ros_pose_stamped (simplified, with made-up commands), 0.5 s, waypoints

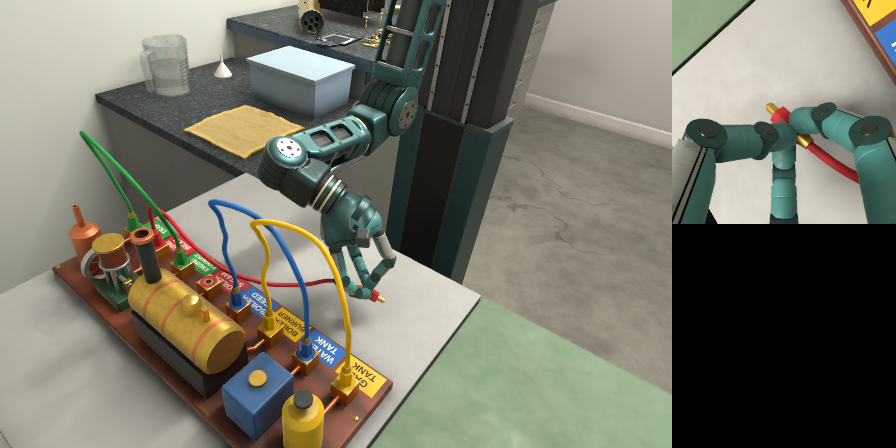R 380 172 66, -5 46 -89, 48 -77 -43, 3, tips 0 1 142, 12 7 150, -12 7 150. Base. Camera 806 468 581, -59 -53 -61, -69 72 5
pose: {position: {x: 0.3801, y: 0.1719, z: 0.0665}, orientation: {x: -0.940, y: -0.244, z: -0.036, w: 0.235}}
gripper: {position: 0.0025}
thumb: {thumb_x: 0.0000, thumb_y: 0.0013, thumb_z: 0.1417}
index: {index_x: 0.0118, index_y: 0.0068, index_z: 0.1499}
middle: {middle_x: -0.0119, middle_y: 0.0069, middle_z: 0.1503}
base: {forward: 0.0000, left: 0.0000, turn_left: 0.000}

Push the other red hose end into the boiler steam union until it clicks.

pose: {position: {x: 0.4329, y: 0.0552, z: 0.0667}, orientation: {x: -0.934, y: -0.311, z: -0.174, w: -0.021}}
gripper: {position: 0.0160}
thumb: {thumb_x: 0.0000, thumb_y: -0.0003, thumb_z: 0.1438}
index: {index_x: -0.0232, index_y: -0.0082, index_z: 0.1199}
middle: {middle_x: 0.0231, middle_y: -0.0091, middle_z: 0.1184}
